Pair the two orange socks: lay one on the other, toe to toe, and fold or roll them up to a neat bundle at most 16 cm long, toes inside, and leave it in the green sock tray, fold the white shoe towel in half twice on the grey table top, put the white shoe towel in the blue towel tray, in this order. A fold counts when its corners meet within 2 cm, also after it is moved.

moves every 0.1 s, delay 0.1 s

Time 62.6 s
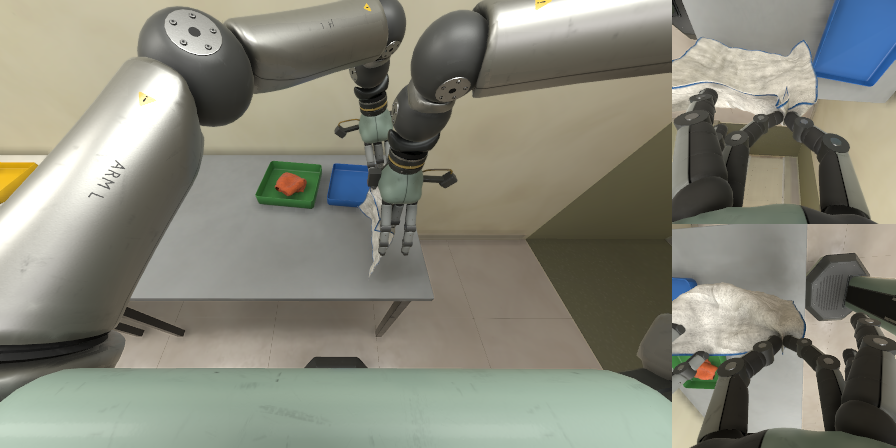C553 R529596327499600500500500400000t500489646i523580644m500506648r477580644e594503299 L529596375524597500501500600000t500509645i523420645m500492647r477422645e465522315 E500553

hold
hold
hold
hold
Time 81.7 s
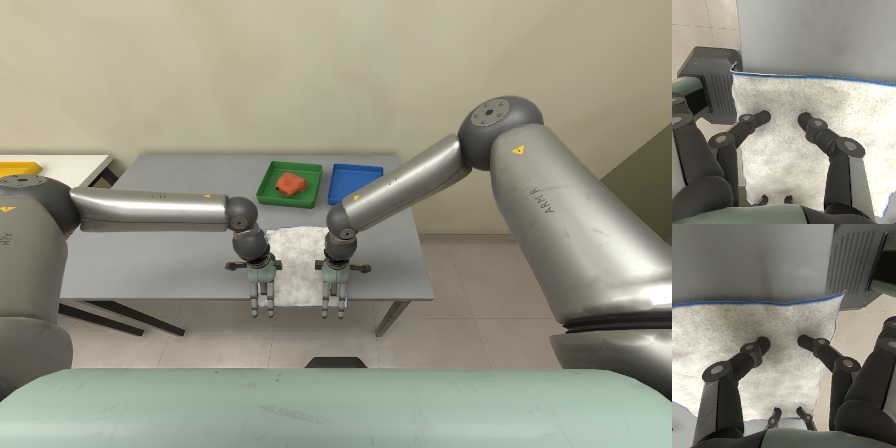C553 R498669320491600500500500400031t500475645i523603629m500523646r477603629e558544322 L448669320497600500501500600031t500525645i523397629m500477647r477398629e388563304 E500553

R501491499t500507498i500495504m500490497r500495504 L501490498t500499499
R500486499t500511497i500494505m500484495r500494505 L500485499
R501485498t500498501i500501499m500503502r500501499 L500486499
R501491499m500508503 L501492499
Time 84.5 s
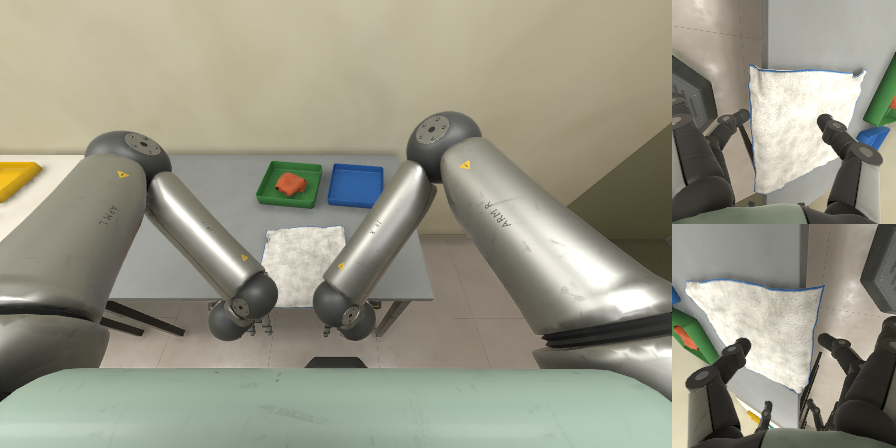C553 R498657307483585549499550413079t500451645i523602629m500548647r477602629e539549320 L448657307493586550501450586079t500549645i523397629m500452647r477398629e420556321 E500553

hold
L502499498
hold
L501499498
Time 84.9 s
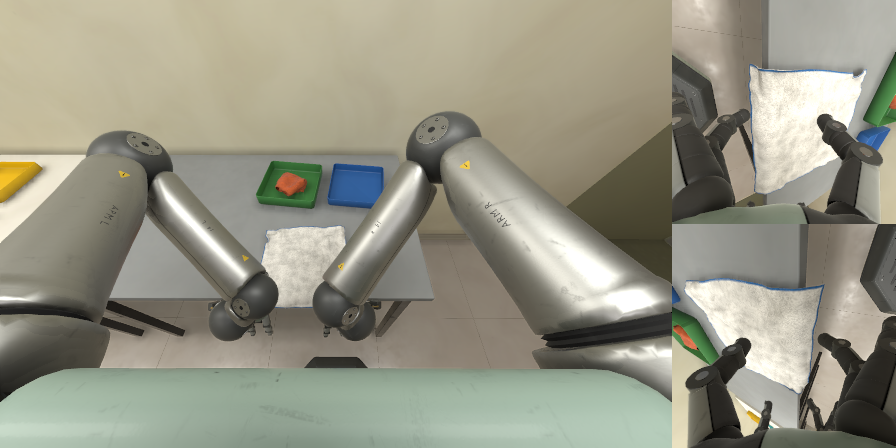C553 R498657307483585549499550413079t500451645i523602629m500548647r477602629e539549320 L448657307493586550501450586079t500549645i523397629m500452647r477398629e421556321 E500553

hold
R500503499t500497500m500502500 L501503497t500502500m500498500e499499501
R500509498 L501509497e500502501
R500518498m500502500 L500518496t500502500e494511499
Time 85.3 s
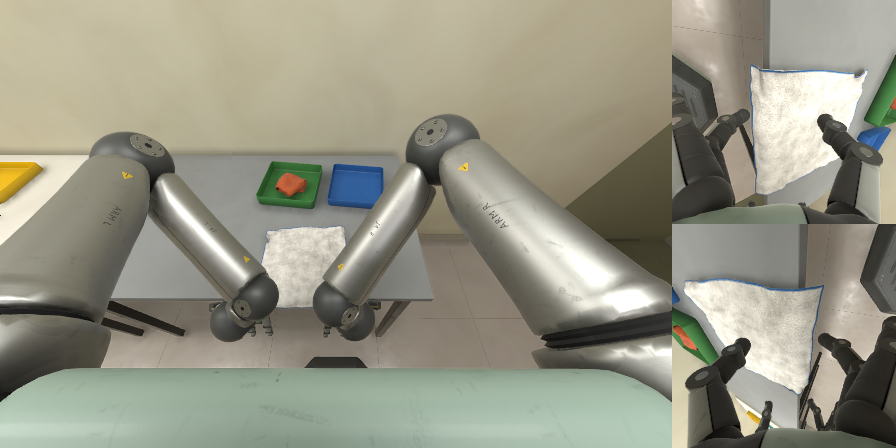C553 R498659307483585549499550413081t500450645i523602629m500548647r477602629e539550320 L448659307493586550501450586081t500550645i523397629m500451647r477398629e422557321 E500553

R500527497e510533501 L500527495500500499500e481521493
R499529499501499500500e521541501 L500529497e466524489
R499526504e528536502 L500525501e460517485
R500516510e531521502 L501515508e464502487
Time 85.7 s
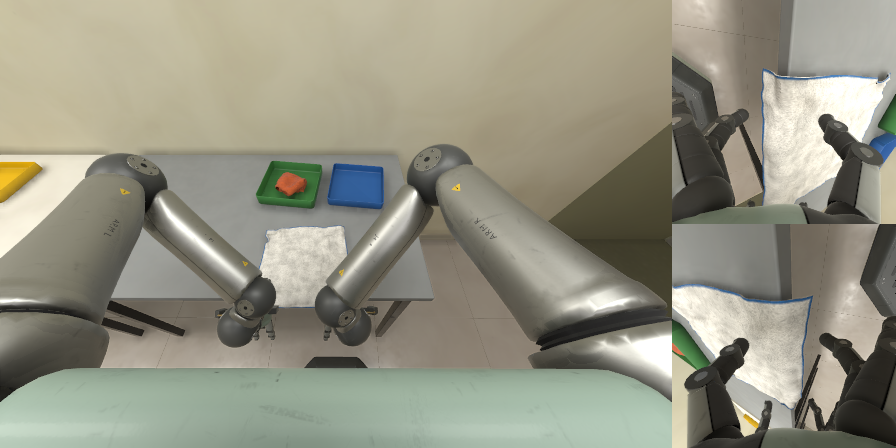C553 R498670307483585550500550414083t500449645i523602629m500549647r477602629e543561320 L448670306493586550500450587083t500551645i523397629m500451647r477398629e415564318 E500553

R501506515e532509503 L502506515e471491490
R501500517e526500503 L503499516e478489493
R500498514 L503497513e484491495
R500498508 L502498508e490495497
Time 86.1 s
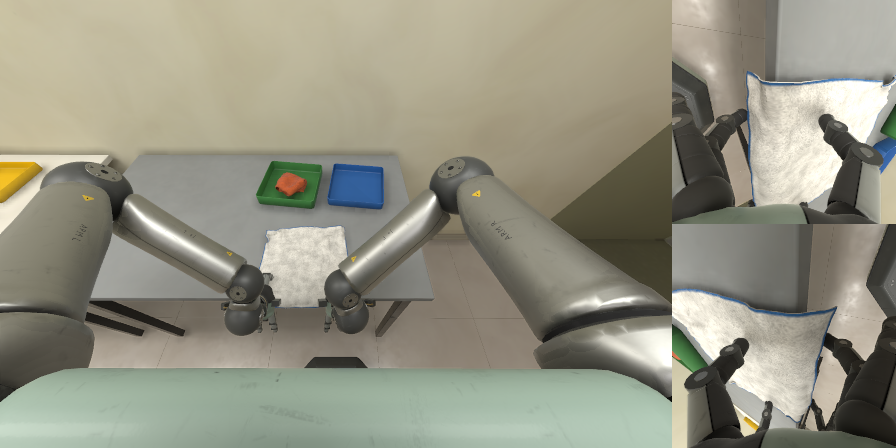C553 R498673313483585550500550414083t500448645i523602629m500550647r477602629e554567321 L448673313493586550500450586083t500551645i523397629m500451647r477398629e402564313 E500553

hold
hold
hold
hold
R501498496t500505500m500497500 L501497497t500496500m500503500e496502499
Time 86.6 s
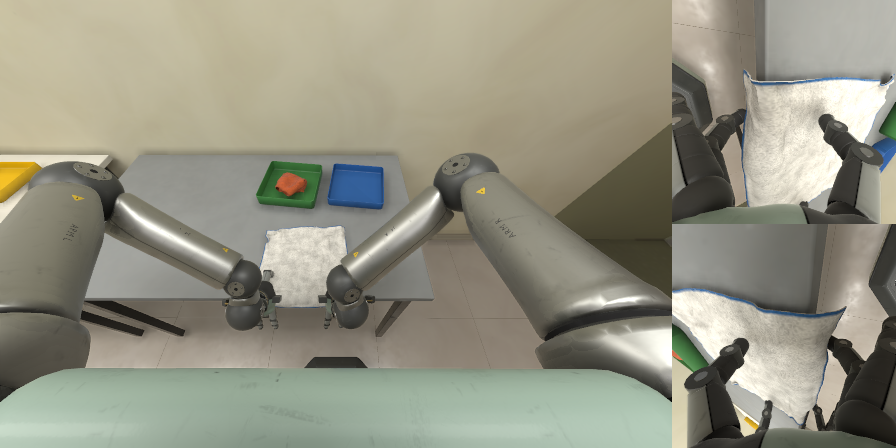C553 R498673315483585550500550414083t500448645i523602629m500550647r477602629e556566321 L448673314493586550500450587083t500551645i523397629m500451647r477398629e400563312 E500553

R501497494499501501500t500506500m500495500 L501496495t500494500m500504500e494505497
R500496494m500495500 L501495495t500495500m500504500e496504498
R501496496m500495500 L501495496m500504500
R501495496m500495500 L501495496m500505500
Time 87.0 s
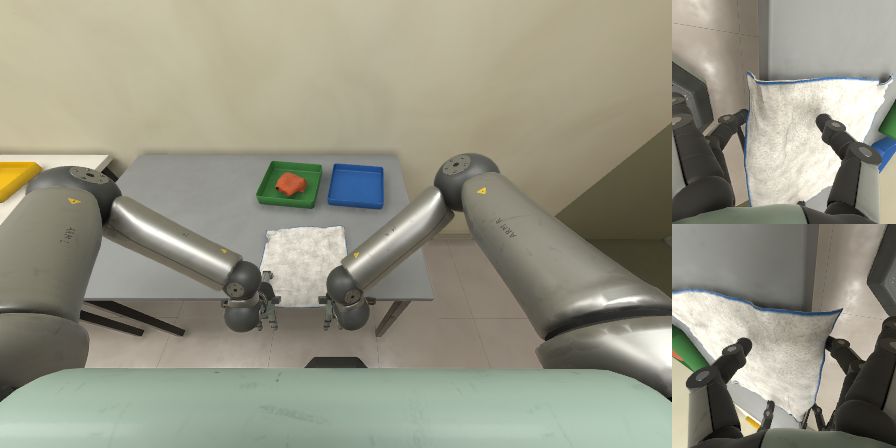C553 R498672313483585549499550413074t500453645i523602629m500545647r477602629e556566321 L448671313493586550500450586075t500547645i523397629m500454647r477398629e399564311 E500553

R501495496m500495500 L501495497t500499500m500505500
R500495496t500502500m500495500 L501495497t500498500m500505500
R500495497t500503500m500495500 L501495496t500497500m500505500
R501495497t500504500m500495500 L501495496t500496500m500505500
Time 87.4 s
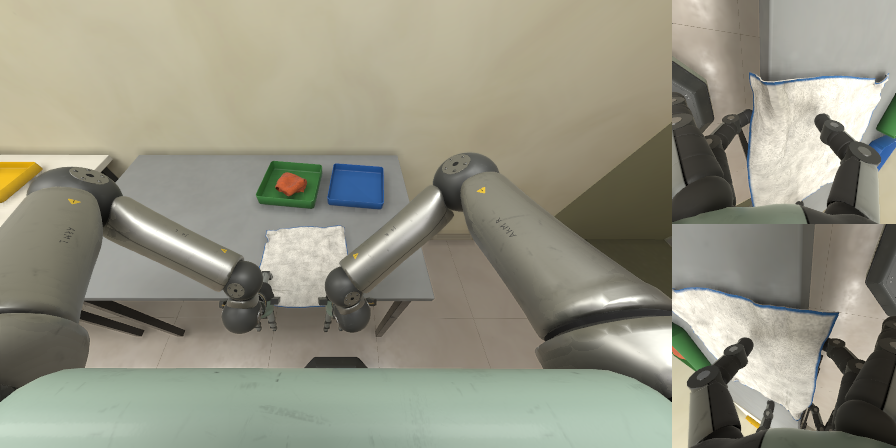C553 R498670312482585549499550413069t500454645i523602629m500540647r477602629e555566321 L448670312493586550500450587069t500546645i523397629m500459647r477398629e399565311 E500553

R501495496t500504500m500495500 L501495497t500496500m500505500
R501495496t500504500m500495500 L501495497t500496500m500505500
R501495497t500505500m500495500 L501495496t500495500m500505500
R500495497m500495500 L501495496t500495500m500505500
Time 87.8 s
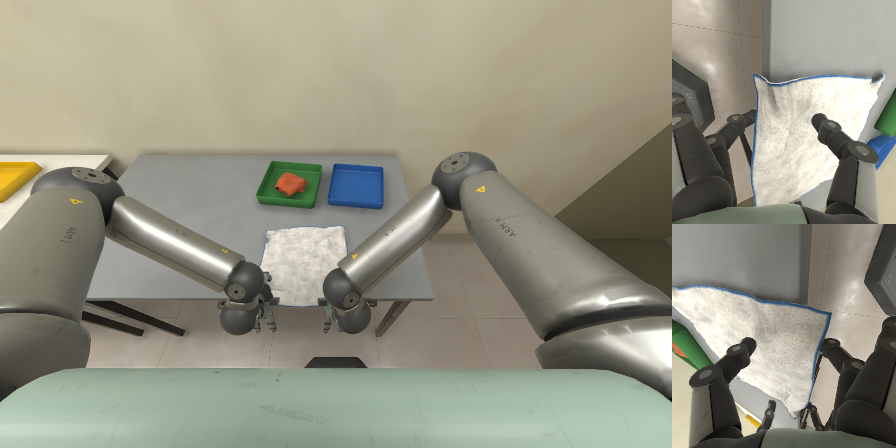C553 R498668311482585549499550413058t500459645i523602629m500534647r477602629e555565321 L448668311493586550500450587059t500541645i523397629m500465647r477398629e400565311 E500553

R500495496t500505500m500495500 L501495496t500495500m500505500
R501495496t500505500m500495500 L501495497t500495500m500506500
R501496497t500505500m500495500 L501495497t500495500m500506500
R501497497t500505500m500495500 L501496496t500495500m500506500
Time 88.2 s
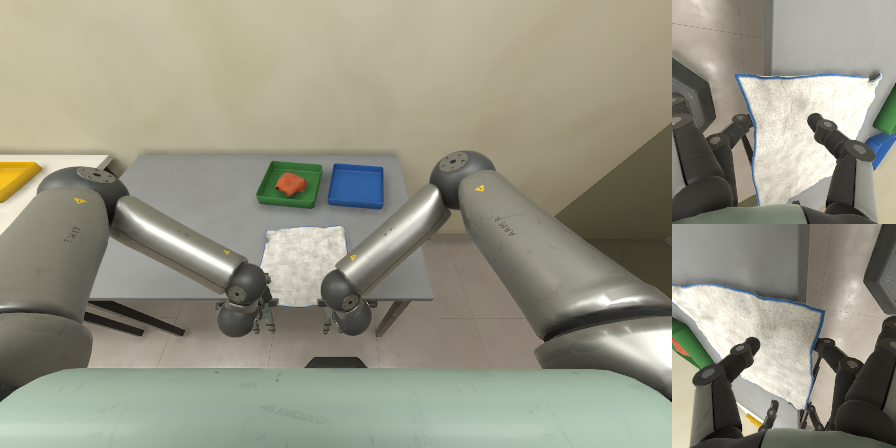C553 R498666310483585549499550413047t500464645i523602629m500528647r477602629e553565321 L448666310493586550500450587047t500536645i523397629m500471647r477398629e401565312 E500553

R501498496t500505500m500495500 L501498496t500495500m500506500
R500499496t500506500m500495500 L501499496t500494500m500506500
R500500496t500506500m500495500 L501500496t500494500m500506500
R500501496t500506500m500495500 L501501496t500494500m500506500
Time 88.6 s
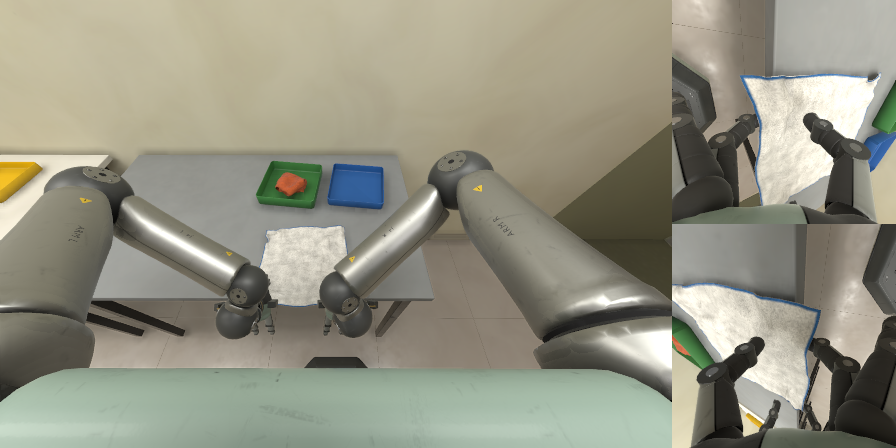C553 R498666309482585549499550413037t500468645i523602629m500523647r477602629e553565321 L448666309493586550500450587036t500531645i523397629m500477647r477398629e402566313 E500553

R501501496t500506500m500495500 L501501496t500494500m500506500
R501501496t500506500m500495500 L501500495t500494500m500506500
R501501496t500506500m500495500 L502500495t500494500m500506500
R501501496t500506500m500495500 L502501496t500494500m500506500
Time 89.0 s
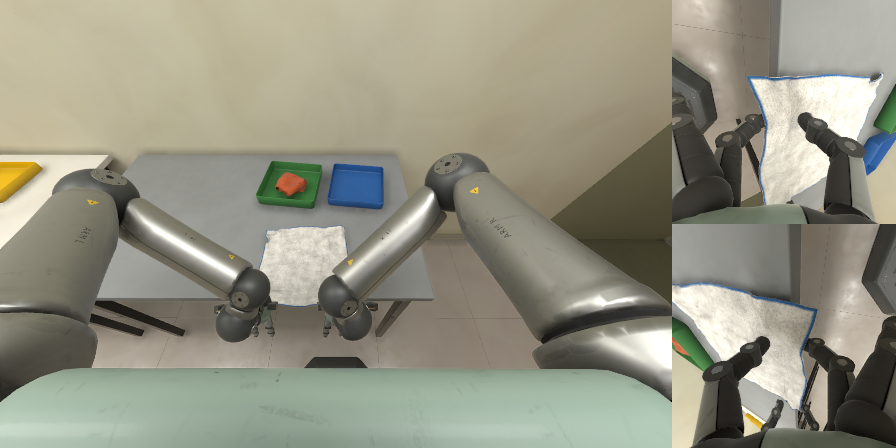C553 R498667308482585549499550413023t500476645i523602629m500517647r477602629e551566321 L448666307493586550500450587021t500524645i523397629m500485647r477398629e404568313 E500553

R501501496t500506500m500495500 L501501496t500494500m500506500
Rt500506500m500495500 Lt500494500m500506500
Rt500506500m500495500 Lt500494500m500506500
Rt500506500m500495500 Lt500494500m500506500
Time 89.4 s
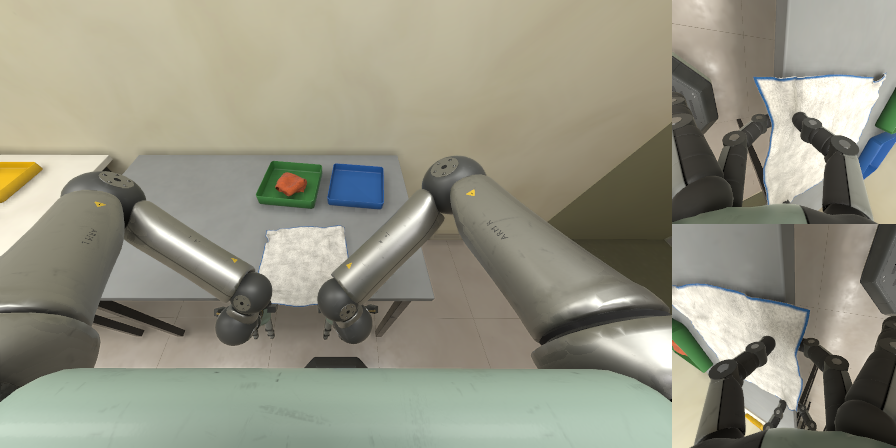C553 R498667307483585549499550413011t500482645i523602629m500511647r477602629e551567321 L448667307493586550500450587008t500517645i523397629m500492647r477398629e405569313 E500553

Rt500506500m500494500 Lt500494499m500507499
Rt500506500m500494500 Lt500494499m500506499
Rt500506500m500494500 Lt500494499
Rt500506500m500494500 Lm500503499
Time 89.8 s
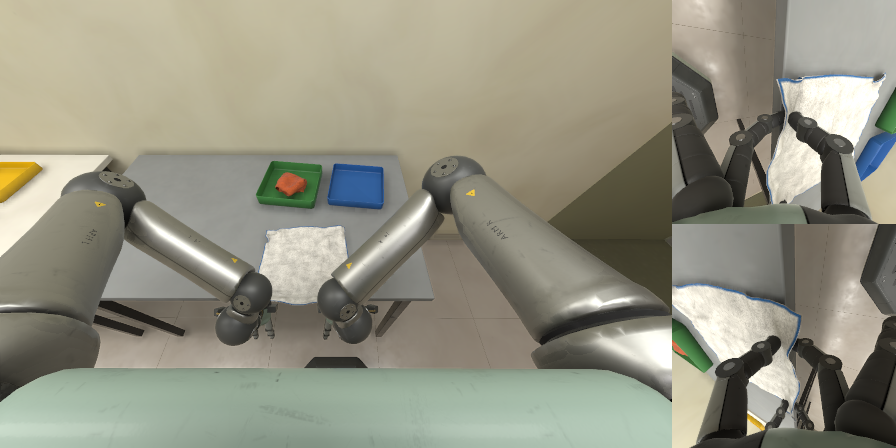C553 R498667307483585549499550413000t500488646i523602629m500506647r477602629e551567321 L448667307493586550500450587000t500514646i523397629m500496648r477398629e405569313 E500553

Rt500507499m500494499 Lt500494497i500501501m500510495r500501501
Rt500505498m500494497 Lt500488494i500504503m500519490r500503503
Rt500511495i500497503m500484492r500497503 Lt500483492i500506505m500526485r500506505
Rt500517492i500494505m500476487r500494505 Li500506505r500506505
Rt500519490m500472484 Li500506505r500506505
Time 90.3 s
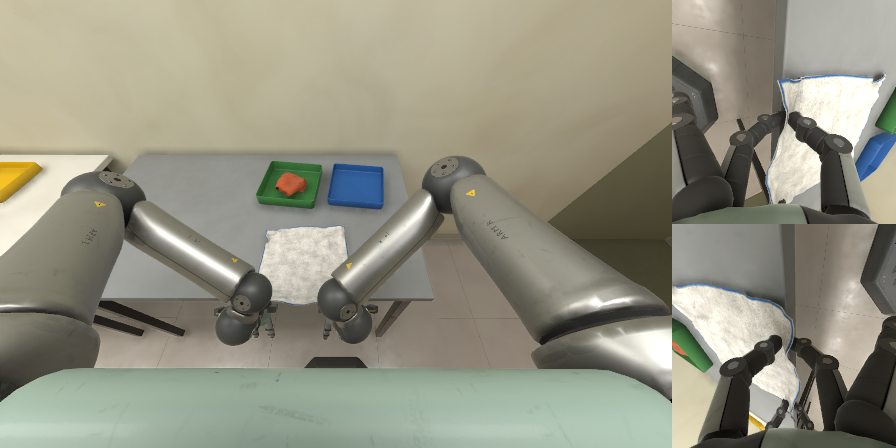C553 R498667307483585549499550413000t500490646i523602630m500505648r477602630e551567321 L448667307493586550500450587000t500513645i523402633m500496648r477401632e405569313 E500553

Rt500518491i500494505r500494505 Li500506505r500506505
Ri500494505r500494505 Li500507505r500507505
Ri500493505r500493505 Lr500507504
Ri500494505r500494505 Lr500507504
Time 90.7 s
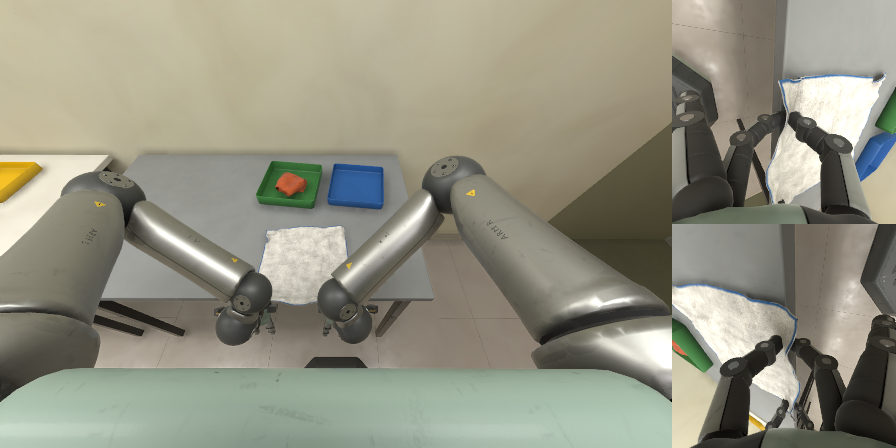C553 R498667307483585549499550413000t500491646i523595635m500504648r477595635e551567321 L448667307493586550500450587000t500513645i523408638m500496648r477408637e405569313 E500553

Ri500496503r500496503 Li500504502r500507504
R500496500i500497502r500497502 L502495500499501500500i500504502r500507504
R500491501i500499501r500499501 L501491502i500504502r500507504
R499481505499501499500e499480503 L501482508499501501500i500505502r500505503
